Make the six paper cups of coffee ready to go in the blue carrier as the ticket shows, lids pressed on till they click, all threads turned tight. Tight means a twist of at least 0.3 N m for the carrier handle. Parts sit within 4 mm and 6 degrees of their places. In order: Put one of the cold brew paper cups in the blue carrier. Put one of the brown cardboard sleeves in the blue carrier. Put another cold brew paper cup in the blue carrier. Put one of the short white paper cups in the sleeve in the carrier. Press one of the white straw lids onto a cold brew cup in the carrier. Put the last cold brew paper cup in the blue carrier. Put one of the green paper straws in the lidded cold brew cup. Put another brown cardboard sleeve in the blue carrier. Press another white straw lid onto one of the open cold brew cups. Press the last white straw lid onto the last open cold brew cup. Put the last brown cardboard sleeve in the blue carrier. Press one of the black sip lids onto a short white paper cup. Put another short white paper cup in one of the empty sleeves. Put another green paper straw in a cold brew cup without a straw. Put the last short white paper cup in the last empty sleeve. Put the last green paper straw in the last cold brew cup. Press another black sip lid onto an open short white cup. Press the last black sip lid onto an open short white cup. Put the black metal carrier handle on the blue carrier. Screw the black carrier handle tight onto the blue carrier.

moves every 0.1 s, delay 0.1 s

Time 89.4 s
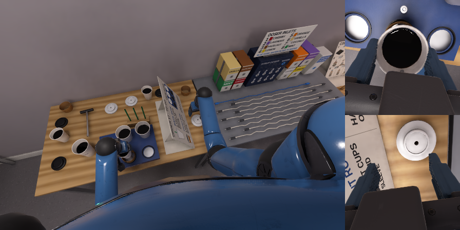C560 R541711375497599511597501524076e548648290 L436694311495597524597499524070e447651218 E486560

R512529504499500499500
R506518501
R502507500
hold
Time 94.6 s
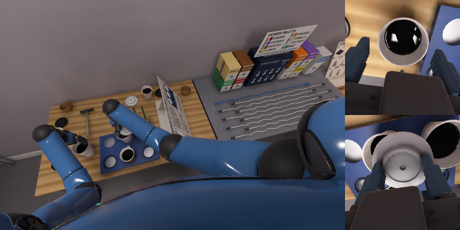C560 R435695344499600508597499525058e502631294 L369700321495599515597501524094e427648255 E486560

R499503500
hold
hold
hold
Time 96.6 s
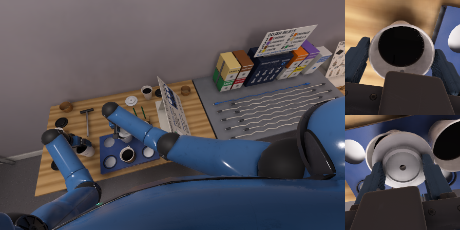C560 R433698343498600508597500525058e500629295 L369712321497599514597499524087e426648255 E486560

R488506497
R493507498
R497508499
R500508500 L501499500
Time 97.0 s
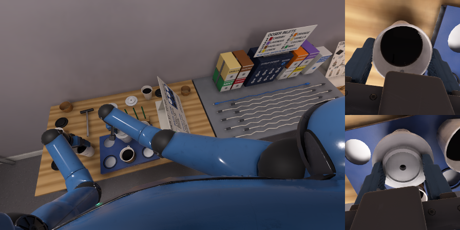C560 R428701342498600508597500525058e495625296 L369712321498599514597499524079e426648255 E486560

R500508501 L501493500
R500508500 L503485501
R500508499 L510476505
R502511499 L518471509
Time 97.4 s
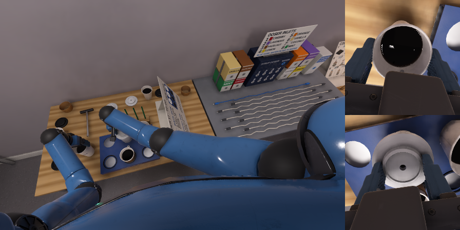C560 R428704342498600508597500525058e494623297 L370709321497599514597499524079e427648255 E486560

R502511499 L523473512
L525480514
R501506499 L527491515500500500500
R501501499 L528499515
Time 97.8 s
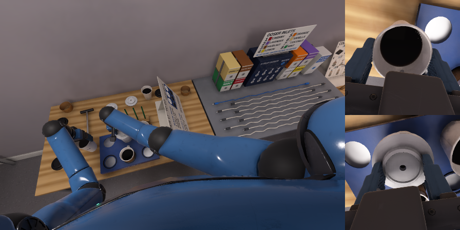C560 R427705343498600509597500525058e492622298 L379698326497599514597500524079e429649256 E486560

R501500499 L524503512
L518502508
L510501503
L503499500
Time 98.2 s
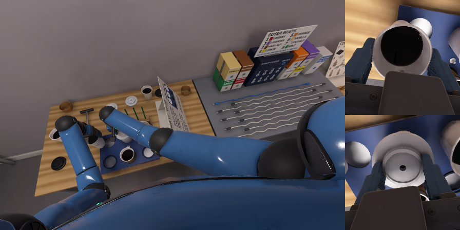C560 R428705342498600508597500525057e494623296 L390698330497599514597500524079e434649254 E486560

hold
hold
hold
hold
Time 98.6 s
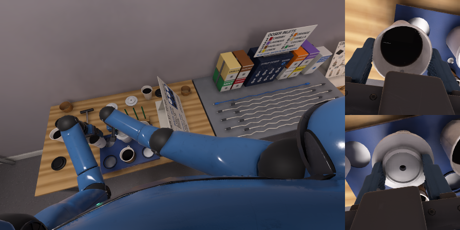C560 R428705342498600508597500525057e494623296 L391698331497599514597500524079e434649254 E486560

R501499500500500500513
hold
R501498500
hold
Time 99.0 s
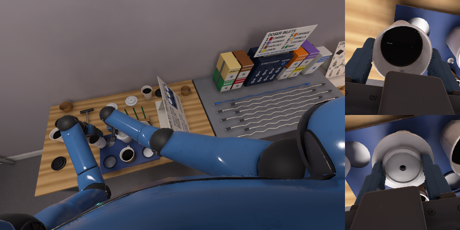C560 R428705342498600508597500525057e494624296 L391698331497599514597499524079e434649254 E486560

hold
R500498499
R501491500
R503485503499500500460 L502499500
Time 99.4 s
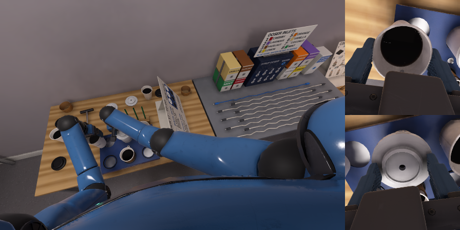C560 R428704342498600508597500525070e494624296 L391698331497599514597500524079e434649254 E486560

R511483513 L507497502
R521483524 L512496505
R528481531499500499500 L517496507
R531479535498500499500 L518497508
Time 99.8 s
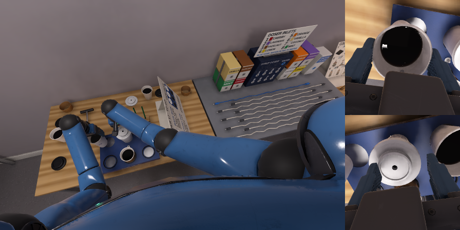C560 R433697348498600507597500525070e499627298 L394698332497599515597499524079e435649255 E486560

R533479536 L515500506
R532481536499500500500 L509503504
R529483536499500499500 L504502501
R524486536499500499500
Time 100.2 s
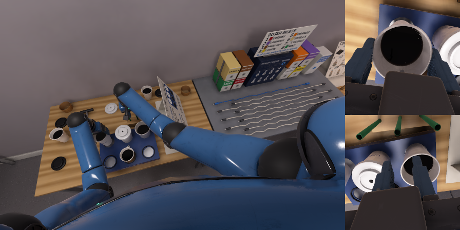C560 R447688363498600504597501525030e505627305 L399698334497599514597500524079e436650254 E486560

R517494527
R510502516
R504503507
hold
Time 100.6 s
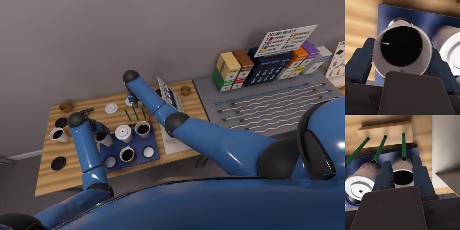C560 R455686375499600503597500525030e507623312 L400699335497599514597500524079e436650254 E486560

hold
hold
hold
L501499500
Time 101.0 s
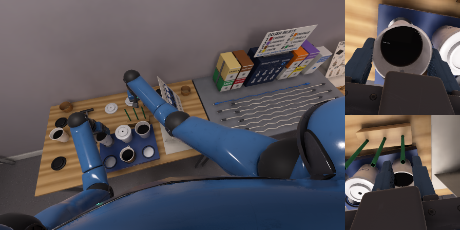C560 R455686376499600504597500525030e507622313 L400699335497599514597500524079e436650255 E486560

hold
L501499500
hold
hold
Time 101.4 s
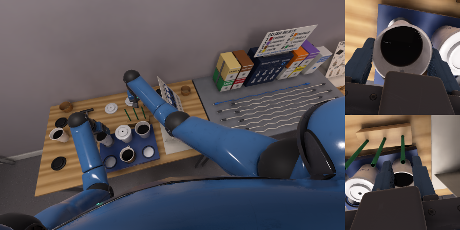C560 R455686376499600504597500525030e507622313 L400699335497599514597500524079e436650254 E486560

R501509499 L500507499
R501520499500501500500 L500516499
R501526499 L500520499
R500527500 L500520500
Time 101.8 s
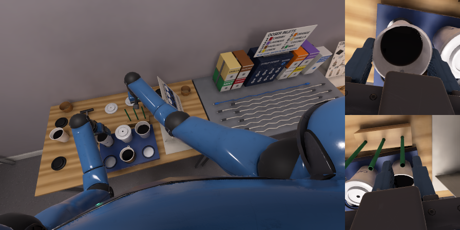C560 R455690376499600503597500524030e507622313 L400703335497599514597500524079e436650254 E486560

R500523500 L500515500
R500515499500500500470 L500509500500500501515
R500507499 L500503499
L501501499
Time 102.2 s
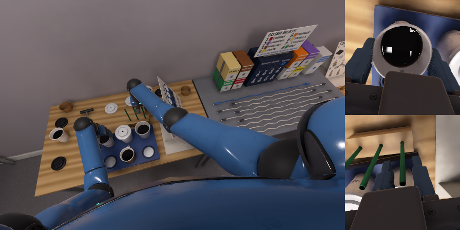C560 R455700376499600503597500524030e505619315 L400710335496599514597500524079e437650254 E486560

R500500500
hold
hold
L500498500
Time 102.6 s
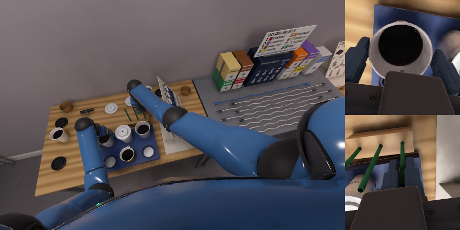C560 R455701376499600503597500524008e504618316 L400710335496599514597500524094e436650254 E486560

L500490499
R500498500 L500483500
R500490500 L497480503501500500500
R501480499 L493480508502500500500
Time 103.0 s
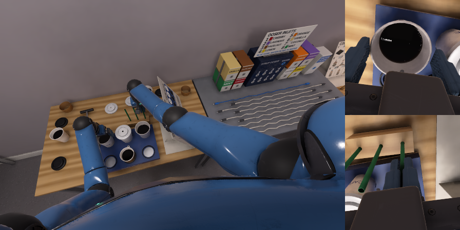C560 R455701376499600503597500524007e505618315 L400706335496599515597500524094e437650254 E486560

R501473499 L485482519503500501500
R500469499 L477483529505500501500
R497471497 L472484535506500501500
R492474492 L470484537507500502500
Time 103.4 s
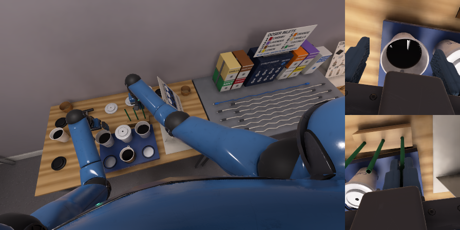C560 R455690376499600504597500524008e507622313 L393698343495598520597500524094e432648261 E486560

R484473482 L470483537507500502500
R477470473 L470483536507500502500
R475469469 L470483536507500502500
R475469468500500500500 L470483535507500502500
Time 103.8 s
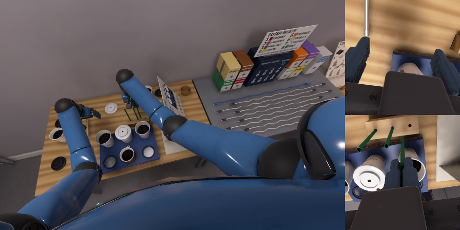C560 R448677368499600504597500524007e504624308 L380691359493595529597500524094e424641273 E486560

R475471467 L470485536507500502500
R474475466 L472488535507500502500
R473482465 L478491528506500502500
R473490466 L485494519504499502500
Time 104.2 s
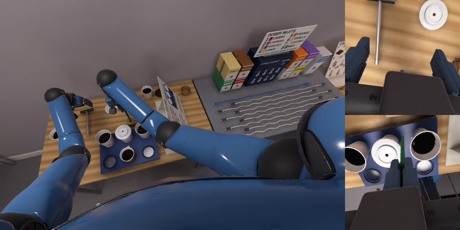C560 R437665354499600504597500524007e498624303 L367685375490592539597500524094e415631285 E486560

R480500474 L492497509
R489506484 L498498502
R496505493 L501499500501500500500
hold
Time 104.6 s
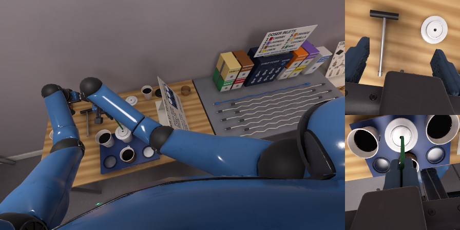C560 R428664343500600504597500524007e494623298 L363683381489590542597501525094e412627289 E486560

hold
hold
hold
hold
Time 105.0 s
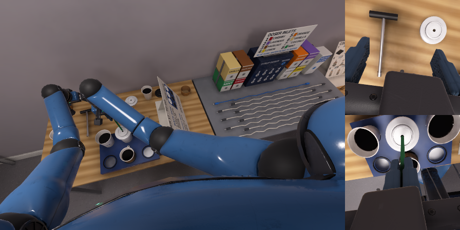C560 R428664342499600504597500524007e494623297 L363683381489590543597500525094e412627288 E486560

R500499499 L499499499
R500499499 L499499499
hold
hold
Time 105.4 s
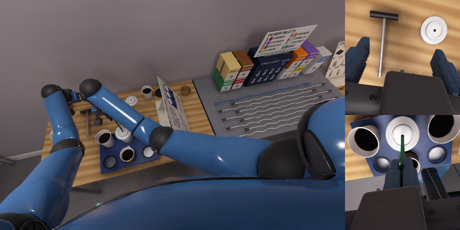C560 R428664342499600504597500524007e494623297 L363683381489590543597500525094e412627288 E486560

R500502499
R500504499
R500506499
R500507499
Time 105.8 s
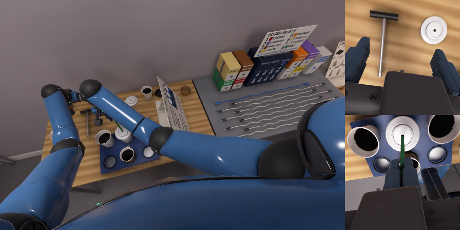C560 R428665342499600504597500524007e494623297 L363683381489590542597500525094e412627288 E486560

R500508499
R501508500
R501508500
R500507500
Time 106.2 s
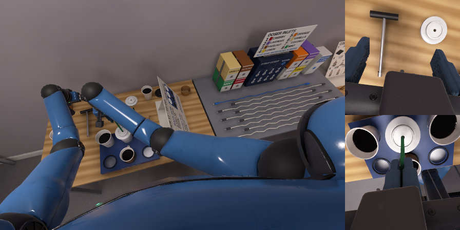C560 R428668342499600504597500524007e494624297 L363683381489590543597500525094e412627288 E486560

R500504500
hold
hold
hold
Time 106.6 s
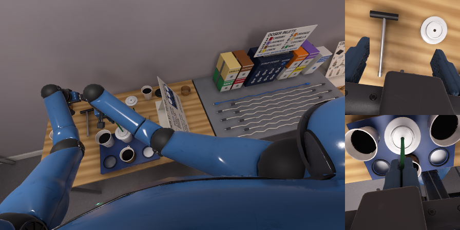C560 R428671342499600504597500524007e495624297 L363683381489590543597500525094e412627288 E486560

R500512500
R500525500
R500535500
R500541500
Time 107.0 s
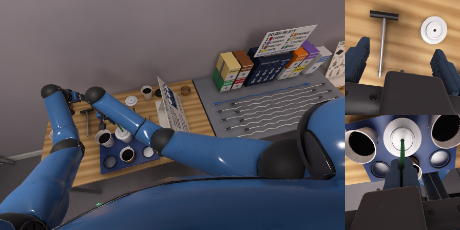C560 R428676342500600503597500524007e495624297 L363683381489590543597500525094e412627288 E486560

R500542500
R500537500
R500526499
R500515499500500501519
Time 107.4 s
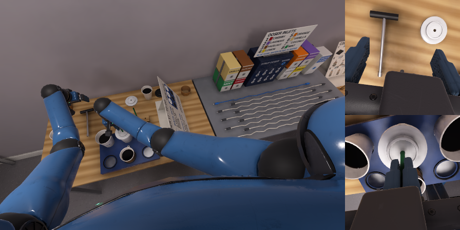C560 R428694342500600503597500524007e495624297 L363683381489590542597500525094e412627288 E486560

R500507500
hold
hold
hold
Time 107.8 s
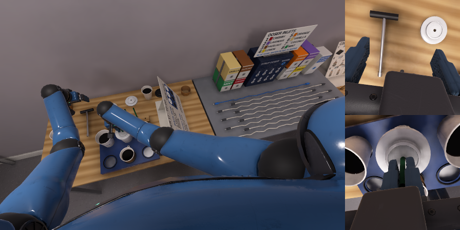C560 R428698342499600503597500524020e494623297 L363683381489590543597500525094e412627288 E486560

hold
R500498499
R500490499
R501480500
